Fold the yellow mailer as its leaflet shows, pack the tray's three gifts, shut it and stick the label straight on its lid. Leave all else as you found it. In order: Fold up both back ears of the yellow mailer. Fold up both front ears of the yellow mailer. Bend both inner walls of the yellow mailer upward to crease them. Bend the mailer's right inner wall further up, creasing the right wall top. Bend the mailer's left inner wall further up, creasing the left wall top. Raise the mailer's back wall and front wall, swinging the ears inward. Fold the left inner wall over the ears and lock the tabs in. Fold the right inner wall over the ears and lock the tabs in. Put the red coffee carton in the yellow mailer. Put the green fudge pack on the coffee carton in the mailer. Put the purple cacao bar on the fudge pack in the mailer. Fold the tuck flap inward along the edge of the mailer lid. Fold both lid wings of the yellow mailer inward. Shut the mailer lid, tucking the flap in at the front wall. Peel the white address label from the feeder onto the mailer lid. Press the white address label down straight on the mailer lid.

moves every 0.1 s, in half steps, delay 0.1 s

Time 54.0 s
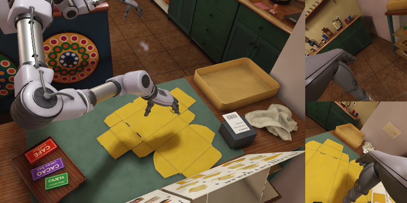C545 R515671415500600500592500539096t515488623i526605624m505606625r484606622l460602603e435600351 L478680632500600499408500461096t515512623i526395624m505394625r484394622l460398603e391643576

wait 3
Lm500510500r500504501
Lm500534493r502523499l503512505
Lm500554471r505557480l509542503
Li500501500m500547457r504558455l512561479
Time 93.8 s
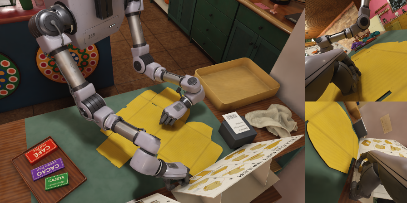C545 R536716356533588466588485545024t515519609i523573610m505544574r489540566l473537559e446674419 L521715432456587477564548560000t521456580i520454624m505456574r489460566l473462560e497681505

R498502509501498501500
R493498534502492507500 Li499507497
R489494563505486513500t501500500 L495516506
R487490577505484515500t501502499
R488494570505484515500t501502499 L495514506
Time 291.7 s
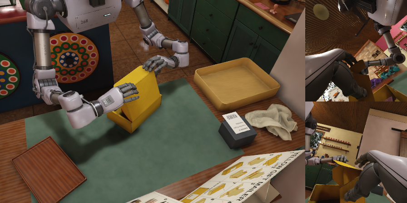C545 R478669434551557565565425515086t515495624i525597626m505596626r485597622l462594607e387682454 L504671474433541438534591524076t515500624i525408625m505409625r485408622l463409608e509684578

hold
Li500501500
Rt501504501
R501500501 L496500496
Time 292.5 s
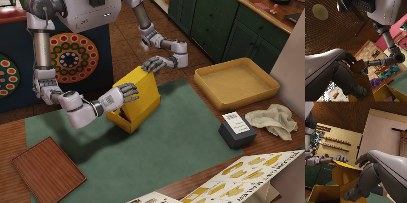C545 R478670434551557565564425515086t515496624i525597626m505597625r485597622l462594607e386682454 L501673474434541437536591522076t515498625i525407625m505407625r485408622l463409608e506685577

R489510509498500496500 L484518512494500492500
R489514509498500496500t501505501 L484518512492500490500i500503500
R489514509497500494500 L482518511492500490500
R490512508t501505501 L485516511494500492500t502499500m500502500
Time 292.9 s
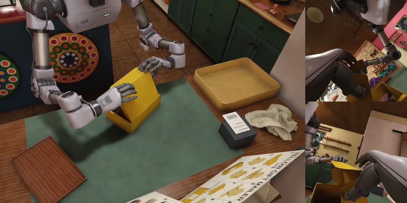C545 R476672436553556564562423517086t515496624i525597626m505597625r485597622l462594607e383683456 L499675476437542435541589518075t514497625i525407625m505406625r485408622l463409608e503685580

R492510506497500497500 L488514508495500493500t502500500i500503501
R496506504 L493510505
Li500503501m500502500
Lt501500500
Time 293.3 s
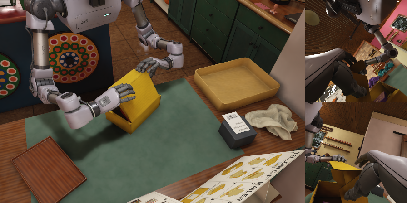C545 R475673437553557563561423518085t515497624i525597626m505597625r485597622l462594607e382683457 L497677477438542434544588516075t515498624i525407626m505407625r485407622l463409608e502685581

Lm500503500
R496498496t501502500i500499499m500498500r500498500l500498501 L500502500501500499500t501501500i500503500
R468494476t501500500i500496500m500494500r500495500l501495502 L496504504503500494500
R440490456t500499500i499493500m500491500r501492500l502492502 L493508507505500488500
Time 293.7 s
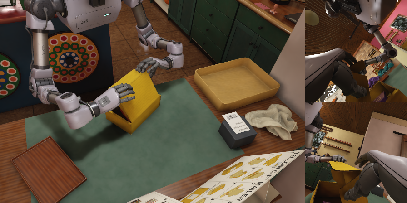C545 R473673435553556563561423518083t515497624i525595625m505595625r485595622l463591608e379682455 L497677478439544434545588516075t515498624i525409626m505407625r485408622l463409608e502685581

R440486462500500500500i499491500m500490500r501490500l502491501 L490510508505500486500
R460480482i499490500m500490500r501489500l501495500 L492510509505500486500t499500500
R461460505i499490500m500495500r500495500l501496500 L495510512505500486500
R450442516501500501500i500495500m500495500r500495500 L494510513506502484500i500501500
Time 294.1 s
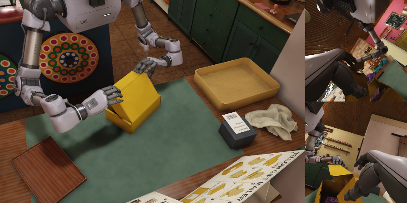C545 R463668431554556563561422518072t515496624i524583625m505583625r486583622l465582609e366674448 L496680480444552436554582519075t515499624i524409626m505408625r485408622l463409608e501685583

R463446526502496515500t500504501i500499500m500499500 L489510509506502484500
R493464534507492528500t500517501i500494499m500496499l500499500 L490510508506502487500i500499500
R516474539508490529500t500502500i500498500m500498500 L500506506
R520484540505492524500t500500499 Lm500501500
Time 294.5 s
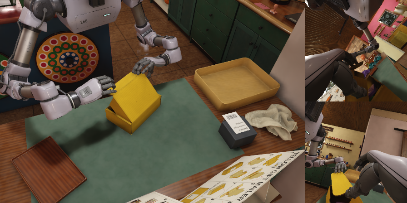C545 R459659437542562567571432518057t515506625i523577625m505579625r486580622l465580610e361671445 L494682481448559439561576521075t515499624i525409626m505408625r485408622l463409608e500685584

R531496555502496515500t500500499 Lm500501500
R546506574500498506500t500507499i500501500 Li500499500
R553516581t500510500
R553520578i500497500m500498500
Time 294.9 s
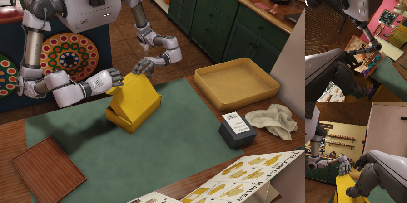C545 R467660451536564568575437519055t515509624i523579625m505579625r486580622l465580610e375682456 L494682481448559439561576521076t515499624i525408626m505407625r485407622l463409608e500685584

R548528566t501520498i499489499m500494499
R541536553t500502500i500501500m500501500
R528538528t500498500
R513538509
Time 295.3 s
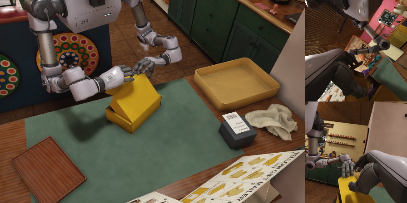C545 R475667462536563568575436519046t515517624i523577625m505578625r486580622l465580610e392689475 L494682482448559439561576521076t515499624i525408626m505407625r485407622l463409608e500685584

R500536500
R493532502t500499500 L500498503
R494520503 L518482525500498500500
Rt498497500 L539470541504496501500m500499500
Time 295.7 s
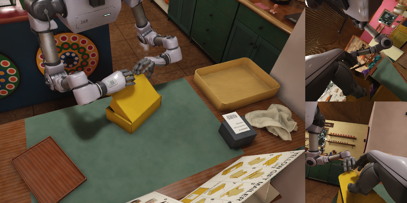C545 R474673462536564568575437519048t516517624i523579625m505579625r486580622l465580610e391690478 L495681483448559439561576522075t515499624i525408626m505409625r485408622l463409608e503683587

R501502501t498496500 L552476532513488506500
L556492507520480513500
Rt498496500 L551500492522474517500
L553502489524472519500
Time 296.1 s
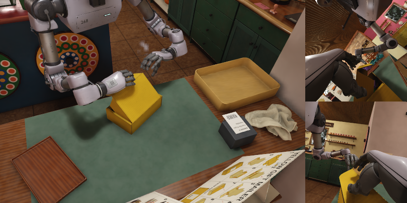C545 R474673462536564568575437519050t515515624i523579625m505579625r486580622l465580610e390690478 L506678486451563440552577538076t515499624i525408626m505408625r485408622l463409608e517673597

L555504490523474516500
L552504482522480512500
L549508450517492502500
L550514416511504491500
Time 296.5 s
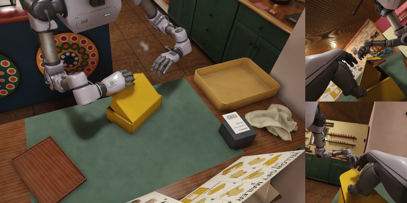C545 R475673463536564568575437519051t515514624i523579625m505579625r486580622l465580610e390690478 L517679482453568444539573556076t515499624i525408626m505408625r485408622l463409608e519673594

Rt499498501 L545516395506512487500
L536518395506514487500
Rt500499500 L501522401504514490500
L463526404503512494500
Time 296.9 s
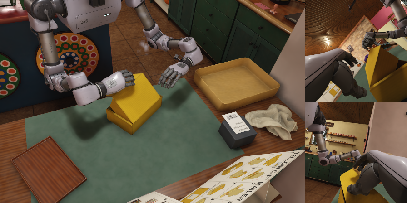C545 R475673462536564568575437519052t515513625i523579625m505579625r486580622l465580610e390690478 L524683461454574451550567554076t515499624i525408626m505408625r485408622l463409608e514683558

L441528408501510499500
L438528411500510500500
Rt499499500 L444526425499508499500
Rt499500500 L449526446500504497500
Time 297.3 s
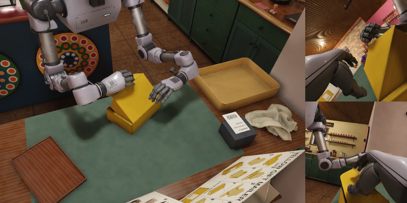C545 R475673462536564568575437519051t515514624i523579625m505579625r486580622l465580610e390690478 L510690441450574455555567550076t515499624i525408626m505408625r485408622l463409608e500684535

L453528463501502499500
L456526468500502500500
L474516481
hold
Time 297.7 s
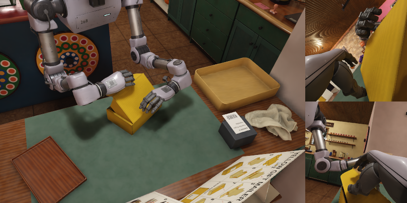C545 R474673462536564568575437519050t515514624i523579625m505579625r486580622l465580610e390690478 L503694436450574455555567549076t515499624i525408626m505408625r485408622l463409608e492683529

Rt500499500
hold
L500500500
hold
R501506499507504498500 L499496499
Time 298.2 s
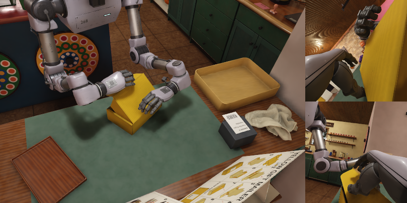C545 R475673462536564568575437519050t515515624i523579625m505579625r486580622l465580610e390690478 L503694436450574455555567550076t515499624i525408626m505408625r485408622l463409608e492683529

R500516494517512496500 L496492499
R498524493521516495500 L493490499
R498526493518516495500
R501524496508510494500
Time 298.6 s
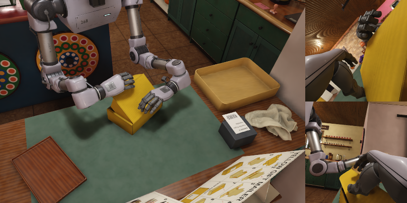C545 R475676461543555571574433506050t516515624i523579625m505579625r486580622l465580610e384690480 L502693436450574455555567549077t514499624i525408626m505408625r485408622l463409608e491683528

R504524498498502496500 Lt501499500
R507522498493498496500t498498500
R513518495492496500500 Lt502499500
R515516492490494505500 Lt502498500
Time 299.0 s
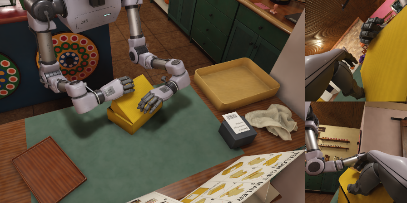C545 R476681461546554570573432505050t516514624i523579625m505579625r486580622l465580610e385690481 L502693436450574455555567549077t514500624i525408626m505408625r485408622l463409608e491683528

R518514492489494506500t497499500
R515512492490494505500 Lt502498501
hold
Rt496500500 Lt503497501
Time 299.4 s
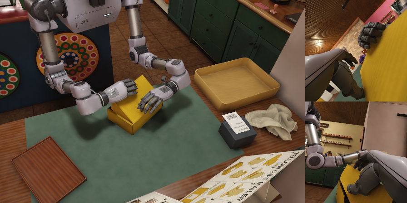C545 R478683459541560569575435513051t516513624i523580625m505580625r486580622l465580610e391690481 L502693436450574455556567549078t513500624i525408626m505408625r485408622l463409608e491683528

Lt504496501
Ri500499500
R506502497 Lt505496500
R510502492501502499500t496501500
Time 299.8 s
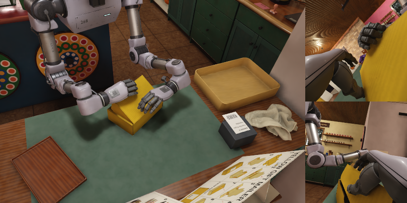C545 R479683459541560569575435513052t516513625i523580625m505580625r486580622l465580610e391690481 L502693436450574455556567549077t513500624i525408626m505408625r485408622l463409608e491683528

R511502491
Rt498504499i500498500m500499500
R501504499496500496500t499502499i500501500m500500501 Lt505496501
R497510503492500490500i500501500
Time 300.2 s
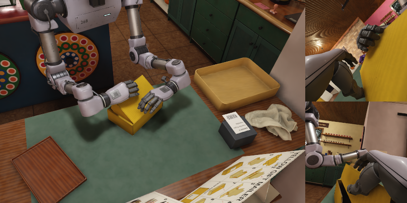C545 R480684458542560568575435512050t516514624i523579625m505579625r486580622l465580610e392690480 L502693435450574455556567549077t514500624i525408626m505408625r485408622l463409608e491683528

R495516506491500489500 Lt505495501
R493520507490500488500t497500500m500500499 Lt505495501
R495520506490500488500t496501500i500499500 Lt505495501
R495518506488498489500
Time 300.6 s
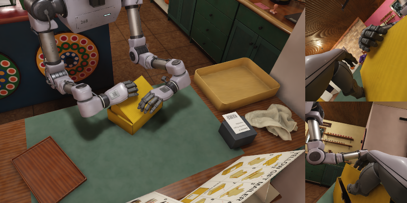C545 R479687459546561564570430516051t517514624i523580625m505579625r486580622l465580610e390690482 L502693436450574455556567549076t515499624i525408626m505408625r485408622l463409608e491683528

R496514504490498491500t495501500
R499508501 Lt505496500
R500504500 Lt505496500
hold
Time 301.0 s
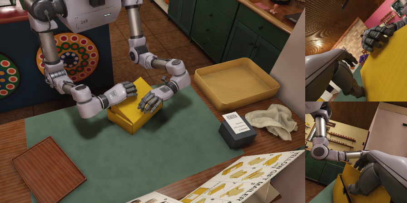C545 R478689459549562562566428521050t516514624i523580625m505579625r486580622l465580610e389690483 L502693436450574455556567549076t515499624i525408626m505408625r485408622l463409608e491683528

Rt496501500
R497500503499504501500 L514496502
R490500508499510501500 L540490504501498501500
R485502511497516503500t496500500 L563480517503492500500
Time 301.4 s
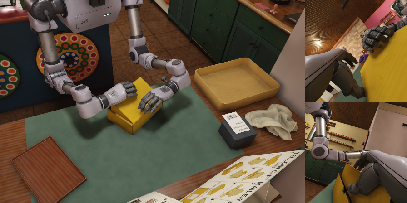C545 R478689460549563560567428520050t514515624i523580625m505579625r486580622l465580610e387691485 L504692436450574455556567549074t518497624i525408626m505408625r485408622l463409608e495683529

R481506515496516504500i500498500 L572470533503484497500t499500500
R481514515496516504500t500500501 L573464548503478497500t496503500
R488526510497514503500t503500500 L572460552503476497500
R495534506497510503500 L564464545503478497500
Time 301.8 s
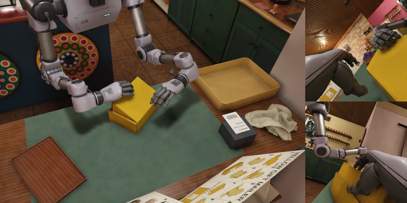C545 R474691462555565552571430513051t512514625i523580625m505580625r486580622l465580610e380690492 L519686443457576451550565557074t517497625i525408626m505408625r485408622l463409608e505683540

R499540501i500498500 L555474531503478497500t499501500
R499540501t501500500m500498501 L550482519504476498500
R497536500i500501500r500499500 L550488510506470500500
R500526500m500499500 L553490505508464500500
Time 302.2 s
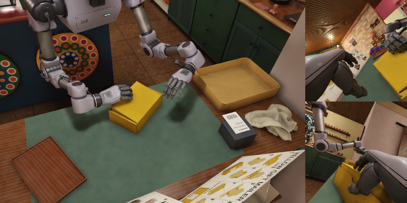C545 R474699462556566550572431512049t514515624i523578625m505579626r486581622l465580610e380690495 L531680449467578447541563567076t515499625i525408626m505408625r485408622l463409608e511683549

R500514500 L554492503510462498500
Rm500501500 L554488503508462497500
Rr500498500 L554490503508464497500
L554490503508464497500
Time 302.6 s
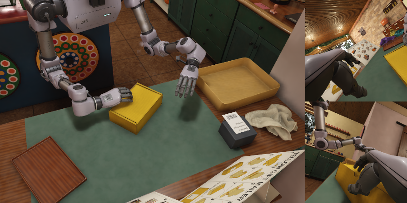C545 R474701462556566550572431512050t515515624i523579625m505579625r486581622l465580610e380690495 L543678450482582445522558579076t515499625i525408626m505408625r485408622l463409608e511684551

L554490503510462498500
L554490503510462498500
R500500500r500497500 L552490502510462495500
L552490502510464495500
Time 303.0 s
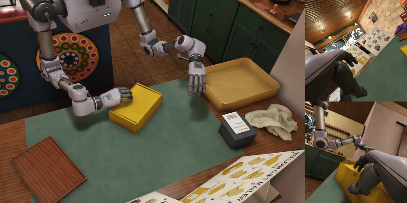C545 R474701462555566550572431512050t515515624i523579625m505579626r486580622l465580610e380690495 L556676450499586449498551586076t515499625i525408626m505408625r485408622l463409608e509684549

L552490502508464497500
L541492502507472498500
L518496501504486498500
L504500498
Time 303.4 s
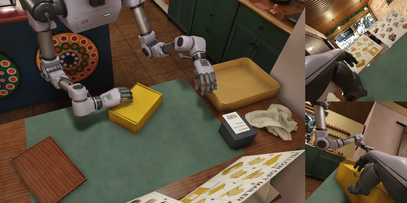C545 R474701462555566550572431512050t515515624i523579625m505579626r486580622l465580610e380690495 L565675451509588453483547586076t515499625i525408626m505408625r485408622l463409608e508684544

hold
hold
Lt500501500
Lt500503500i500496500m500498500r501507499l500501500
Lt500508500i501491500m500493501r503532490l504519503
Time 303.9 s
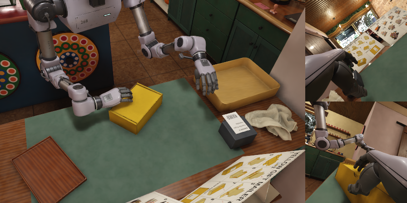C545 R474701462555566550572431512050t515515624i523579625m505579626r486580622l465580610e380690495 L565675451509588454482547586078t515500625i525406626m505407625r485410621l463409609e508684544

Lt500511499i501490499m500489500r504549467l509545490
Lt500509498m500489499r502539451l510549463
Li500496499m500493499r501517462l505528449
Lr500503482l500504465
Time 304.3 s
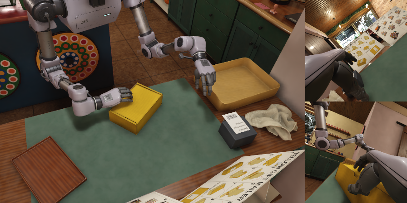C545 R474701462555566550572431512050t515515624i523579625m505579626r486580622l465580610e380690495 L565675451509588454482547586096t515511623i526396625m505395625r489460574l474465574e508684544

Lr500501493l499498488
Lt500501500r500500496l500499496
Lt500496501i500503501m500502500r500499497
R499486501 L513504495501498501500t500490501i499508501m500505500
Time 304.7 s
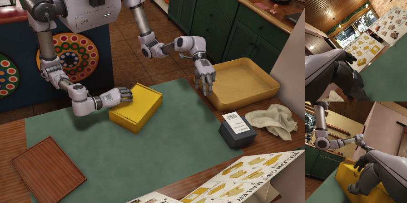C545 R474701462555566550572431512050t515515624i523579625m505579626r486580622l465580610e380690495 L565675451509588454482547586096t515511623i526395625m505394625r489460567l473463560e508684544

R497468503r500497499 L532508486503496500500t500487501i499510501m500508500
R496446502r500500499 L544510481503494500500t500488500i499510500m500510500
R494428500r500502500 L549510479503494500500t500489500i499510500m500510500
R496428499 L546510479503494500500t500490500i499510500m500510500
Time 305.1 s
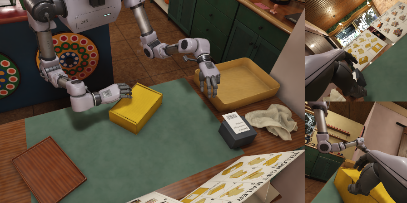C545 R473691463555567550572432512050t515515624i523579625m505579626r486578621l465580610e378690494 L573677448510589456479545587072t515495624i524409626m505406625r489460566l473463560e512681540

R501442496 L546510479503492500500t500489500i499510500m500511500
R518454481501504499500 L546510479t500489500i499510500m500511500
R538458461501510499500 L546510479500494500500t500489500i499510500m500511500
R553468448500510497500 L546508479503492500500t500491500i499511500m500510500
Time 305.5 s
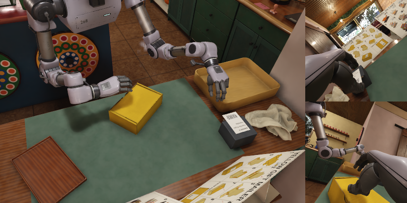C545 R476680459557566549572431509050t515515624i523579625m505579626r486579621l465580610e383691489 L582679443512590458475544586045t515482624i523423626m505420625r489460566l473463560e517677535

R558480442498504493500 L547508481503492500500t500498500i500505500m500511500
R560492441497500489500 L546510479503494500500t500498500i500504500m500504500
R561498439495498487500 L546512479503494500500t500498500i500502500m500504500
R561500439494496486500 L540520485t500494499i500505499r500500499
